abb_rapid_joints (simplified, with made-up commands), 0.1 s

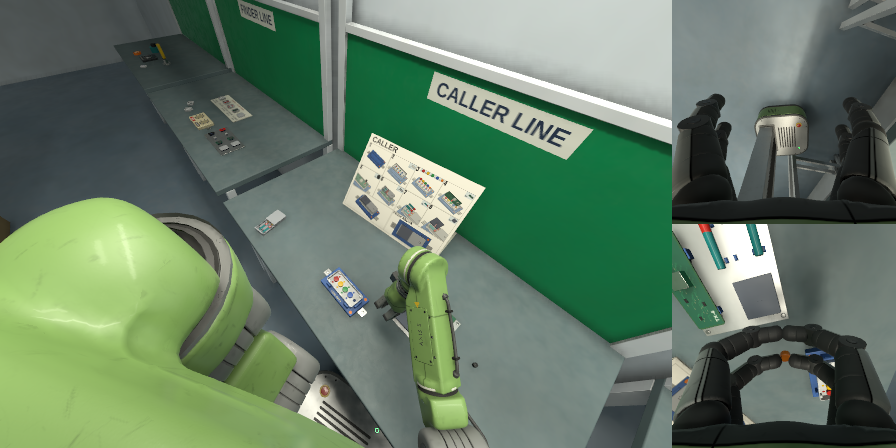R joints -35 -16 50 84 119 150 6, 389 25 67, 4 5 -100, -85 53 -1, 0, tips 18 -8 130, 18 6 130, -18 12 131, -18 -10 131. L joints 93 -21 80 52 56 -142 137, 61 597 95, 0 0 -100, 99 -11 0, 126, tips 18 74 147, 18 -74 147, -18 -74 147, -18 74 147. Torso joints 705. Base. Camera 96 41 746, 53 32 -78, 52 -85 0
T_ROB_R: MoveAbsJ [-35.1,-16.4,50.0,83.7,119.1,150.0,5.6], v10, fine, tool0;
T_ROB_R: g_MoveTo 0.0;
T_ROB_R: Set_thumb [18.4,-7.7,129.8];
T_ROB_R: Set_index [18.4,5.6,129.8];
T_ROB_R: Set_middle [-18.4,12.4,131.4];
T_ROB_R: Set_ring [-18.4,-10.5,131.4];
T_ROB_L: MoveAbsJ [92.7,-21.4,79.6,52.0,55.8,-142.5,137.0], v10, fine, tool0;
T_ROB_L: g_MoveTo 126.1;
T_ROB_L: Set_thumb [18.4,74.0,146.6];
T_ROB_L: Set_index [18.4,-74.1,146.5];
T_ROB_L: Set_middle [-18.4,-74.1,146.5];
T_ROB_L: Set_ring [-18.4,74.1,146.5];
Set_torso [705.1];
Set_base [0.0,0.0,0.0];

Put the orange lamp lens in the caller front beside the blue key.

T_ROB_R: MoveAbsJ [-42.5,-11.4,46.6,81.2,121.3,148.0,7.8], v300, fine, tool0;
T_ROB_R: g_MoveTo 0.5;
T_ROB_R: Set_thumb [18.4,-7.4,129.7];
T_ROB_R: Set_index [18.4,3.6,129.4];
T_ROB_R: Set_middle [-18.4,8.4,129.3];
T_ROB_R: Set_ring [-18.4,-5.6,129.0];
T_ROB_L: MoveAbsJ [92.8,-21.5,79.7,52.0,55.8,-142.5,137.0], v10, fine, tool0;
Set_base [0.0,-0.1,0.0];
